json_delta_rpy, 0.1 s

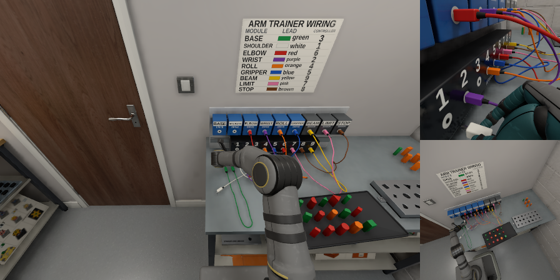R 638 10 61, 72 -1 -70, -2 -100 0, 3, tips 14 28 104, 13 49 105, 6 37 55. Base. Camera 26 158 667, 77 -1 -63, -1 -100 0

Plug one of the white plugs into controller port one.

{"arm": {"grip": 0.00, "thumb": {"thumb_x": 1.0, "thumb_y": 2.1, "thumb_z": 0.0}, "index": {"index_x": 1.0, "index_y": -2.0, "index_z": -1.0}}}
